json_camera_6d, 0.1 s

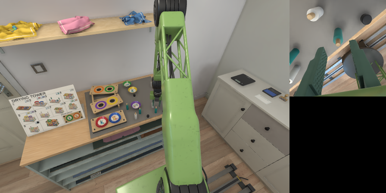R 96 75 1104, 0 72 70, 99 8 -8, 40. Base. Camera 921, 0 -72 -69
{"arm": {"position": [0.096, 0.075, 1.104], "rotation": [0.118, -0.693, 0.711, 0.993, 0.085, -0.082], "gripper": 0.040}, "base": [0.000, 0.000, 0.000]}

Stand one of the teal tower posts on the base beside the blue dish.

{"arm": {"position": [0.096, 0.078, 1.108], "rotation": [0.119, -0.693, 0.711, 0.993, 0.085, -0.083], "gripper": 0.040}, "base": [0.000, 0.000, 0.000]}
